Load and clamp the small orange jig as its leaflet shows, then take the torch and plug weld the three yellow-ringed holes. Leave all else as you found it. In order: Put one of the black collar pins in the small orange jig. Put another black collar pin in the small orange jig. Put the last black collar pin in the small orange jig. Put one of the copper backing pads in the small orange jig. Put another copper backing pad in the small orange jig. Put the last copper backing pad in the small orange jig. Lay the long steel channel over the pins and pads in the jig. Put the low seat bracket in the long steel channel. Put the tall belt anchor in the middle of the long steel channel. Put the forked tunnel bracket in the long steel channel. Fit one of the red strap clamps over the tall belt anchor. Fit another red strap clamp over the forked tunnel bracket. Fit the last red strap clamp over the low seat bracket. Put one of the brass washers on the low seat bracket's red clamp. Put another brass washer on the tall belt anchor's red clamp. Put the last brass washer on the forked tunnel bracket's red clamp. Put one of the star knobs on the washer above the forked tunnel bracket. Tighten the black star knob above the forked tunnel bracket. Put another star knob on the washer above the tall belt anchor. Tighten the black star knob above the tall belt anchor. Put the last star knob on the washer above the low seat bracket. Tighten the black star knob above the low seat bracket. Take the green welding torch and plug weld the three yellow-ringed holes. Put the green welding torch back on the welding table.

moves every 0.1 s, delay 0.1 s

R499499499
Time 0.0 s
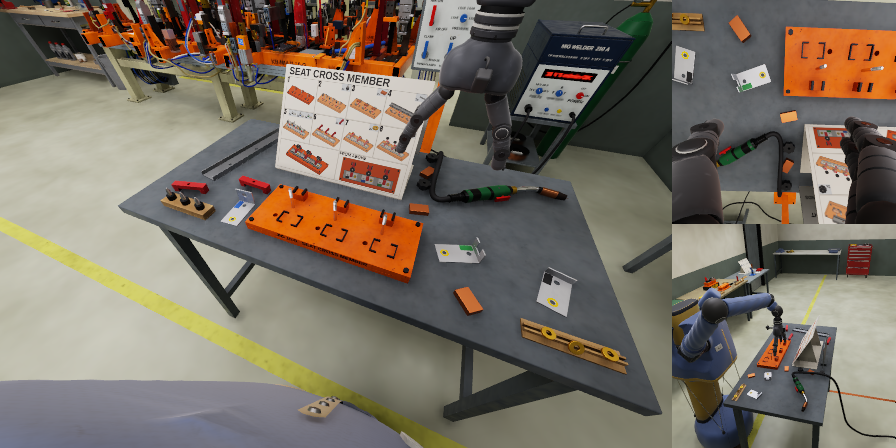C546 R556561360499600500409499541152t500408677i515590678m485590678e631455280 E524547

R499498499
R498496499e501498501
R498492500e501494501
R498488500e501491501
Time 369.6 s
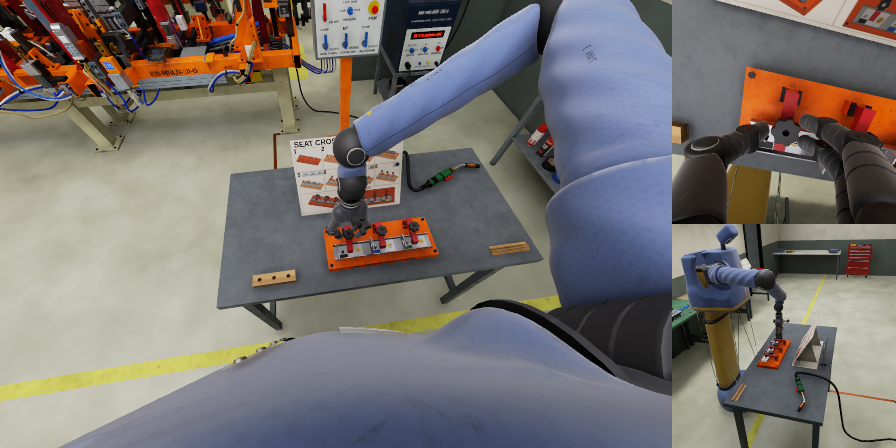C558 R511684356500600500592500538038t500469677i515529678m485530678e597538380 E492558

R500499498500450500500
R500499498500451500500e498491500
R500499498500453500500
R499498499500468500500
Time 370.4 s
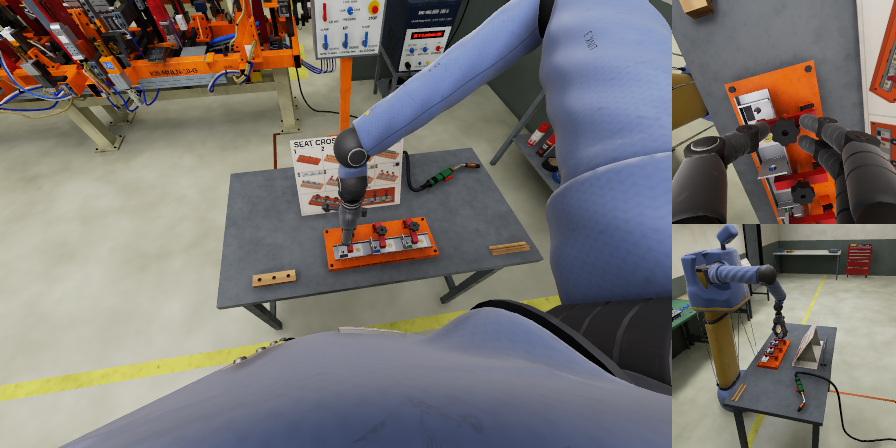C558 R511684355500600500517500599038t500469677i515529678m485530678e594533380 E492558

R500499498500501500500t500506500i500494500m500495500
R500499498500502500500t500506500m500495500
R499499499500504500500t500506500i500494500m500495500
R499499499500507500500t500501500i500498500m500499500e501501499
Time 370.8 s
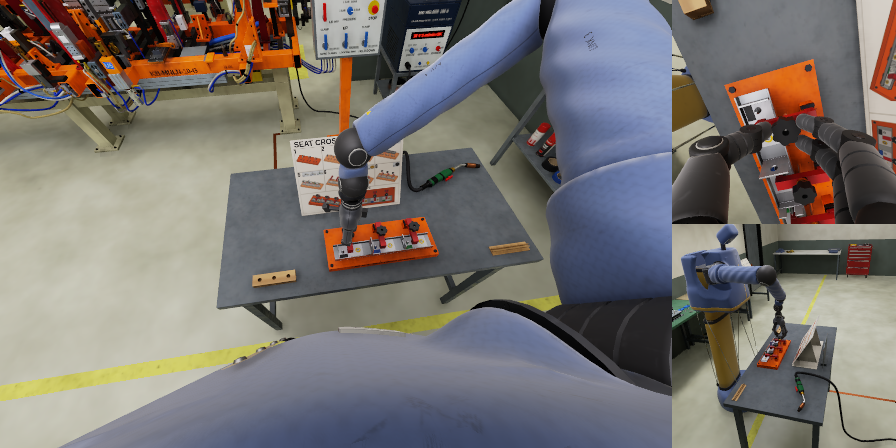C558 R511684355500600500519500598029t500474677i515525678m485526678e594533380 E492558

R499499499500514500500t500508497i500495498m500494498
R498499499500521500500t500516494i500489496m500489496e512515498
R498499500500532500500t500522491i500484494m500483494e519526497
R499499500500543500500
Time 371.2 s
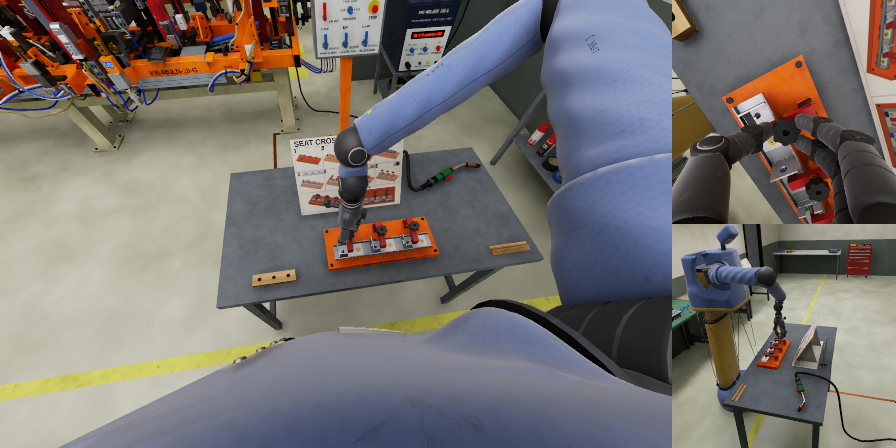C558 R511683355500600500542500591026t500476677i515523678m485525678e596535380 E492558

R499498500500548500500
R498498500500549499500
R499498500500549499500e507509498
R499498500501549500500
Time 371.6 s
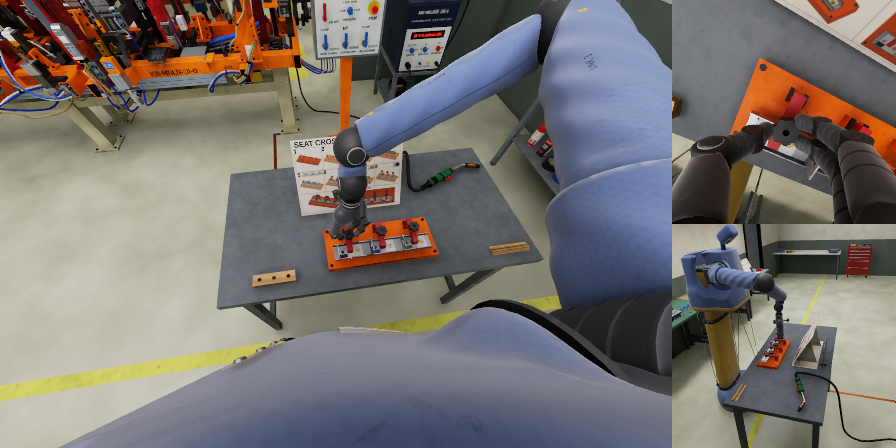C558 R511684356500600499590500543025t500476676i515522678m485524678e600543379 E492558

R499498500501549500500
R500498500500549500500e507507498
R500498500500550500500
R499498499500550500500
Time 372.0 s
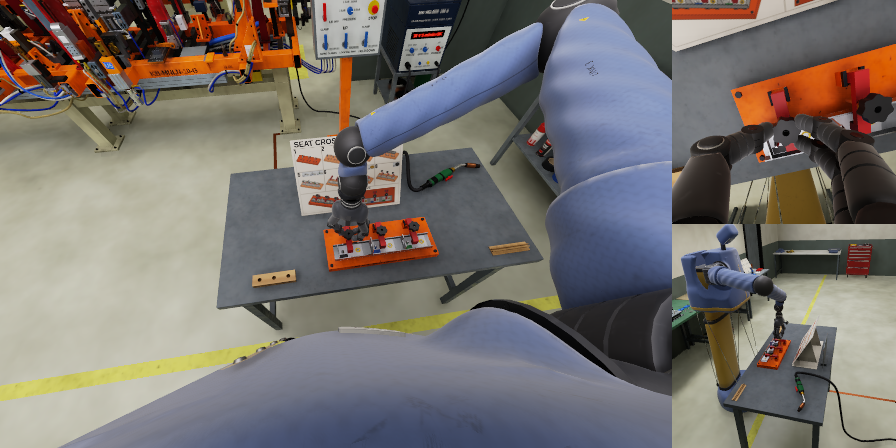C558 R511684356500600500597500474025t500476676i515522678m485524678e603546378 E492558

R500498499500549500500
R500498499500549500500e506506497
R500498499500549499500
R499498498500549499500
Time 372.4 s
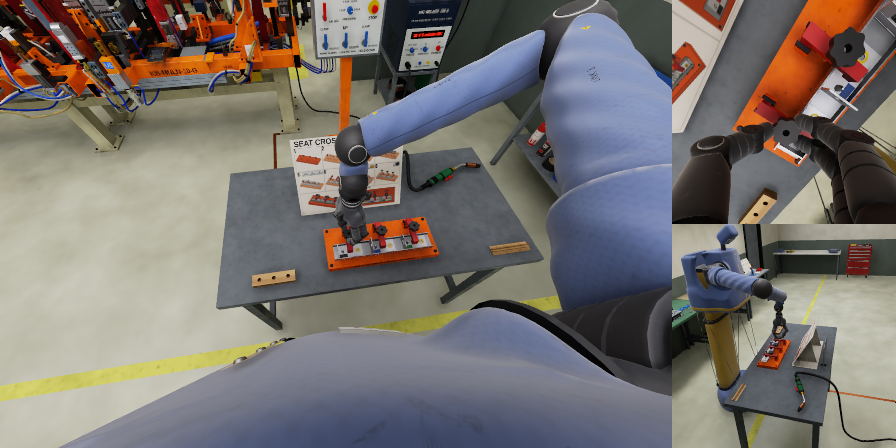C558 R511683356499600500555500417025t500476676i515522678m485524678e605548377 E492558

R499498498500549500500
R500498498500549500500e509506497
R500498498500549500500e503497499
R499498498500548500500
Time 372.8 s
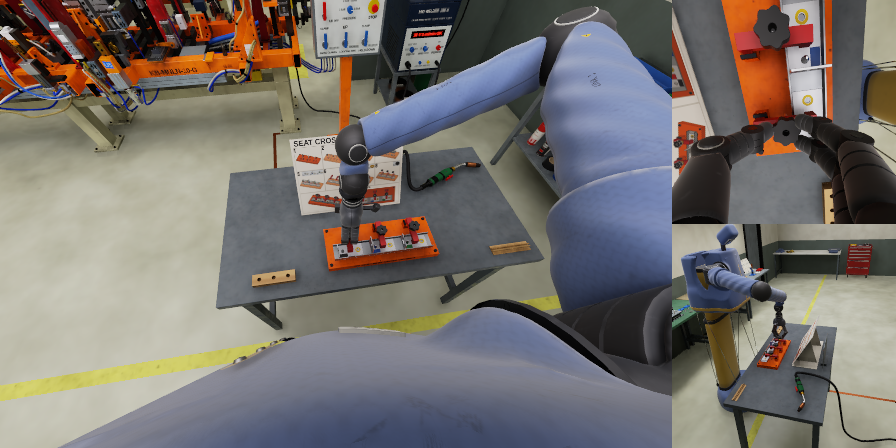C558 R512684356500600500487500401025t500476676i515522678m485524678e607553376 E492558

R499498498500548500500e505505497
R499498498500548500500
R498498498500549500500e505508497
R498498498500549500500
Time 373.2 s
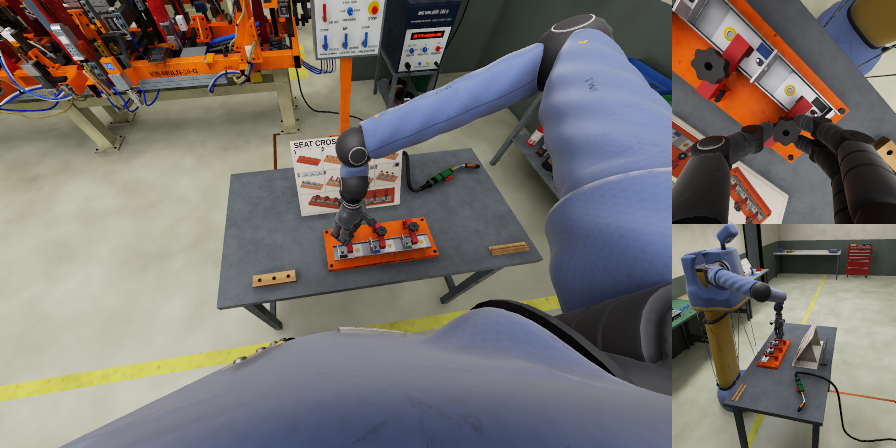C558 R512685356500600500426500432025t500476676i515522678m485524678e607554376 E492558

R498498498500549500500e505508497
R498498498500549500500
R497498498500550500500e505506498
R497498498500549500500
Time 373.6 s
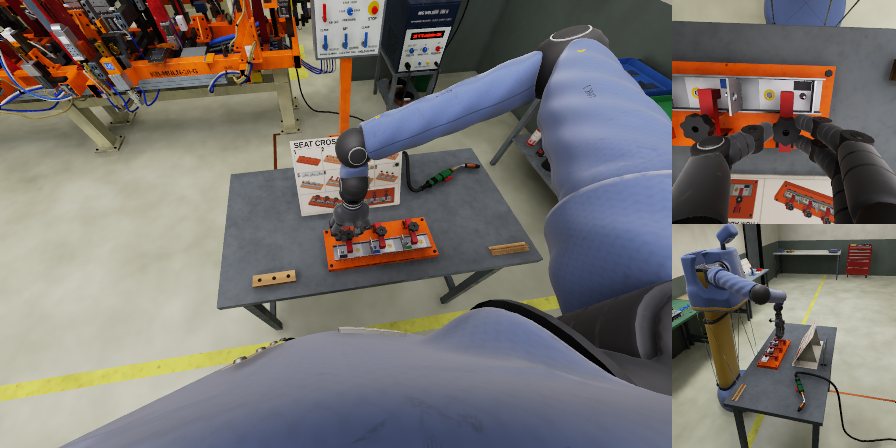C558 R512685356500600500400500497025t500476676i515522678m485524678e609558376 E492558

R497498498500549500500
R497498499500549500500e506508497
R497498499500549500500
R497498499500547500500e506507497
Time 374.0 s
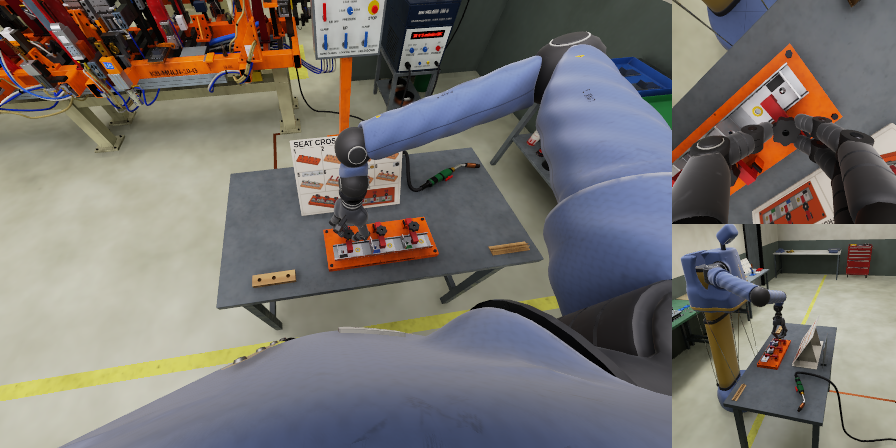C558 R512684355500600500423500564025t500476676i515522678m485524678e609560375 E492558

R497498499500532500500
hold
hold
hold
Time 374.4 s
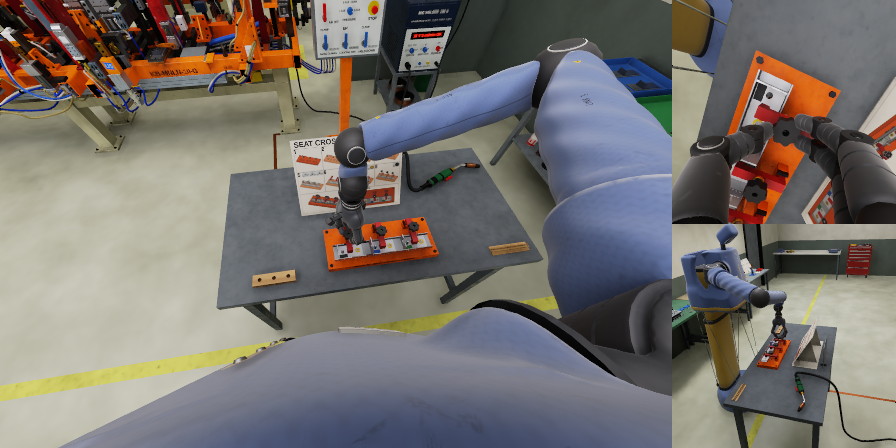C558 R512684355500600500451500587025t500476676i515522678m485524678e610562375 E492558

R498498499501498500500t500512496i500492497m500491497
R498498499501495500500t500501500i500499500m500499500
R498498500500489500500t500499500i500501500m500501500
R499498500500481500500t500498500i500502500m500503500e503497499
R499499499500468500500t500497500i500504500m500504500
